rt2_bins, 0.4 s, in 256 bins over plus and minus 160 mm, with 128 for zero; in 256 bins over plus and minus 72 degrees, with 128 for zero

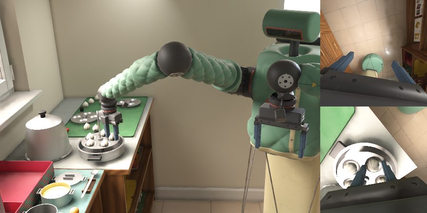R 451 -689 76, 0 0 -100, 9 100 0, 45. L 686 133 322, 0 0 -100, 0 -100 0, 110. Base. Camera 1647 388 830, -77 -52 -36, -54 84 -5

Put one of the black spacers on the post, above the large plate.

0 128 128 137 128 128 128 151 128 128 128 128 128 128 0 128 128 128
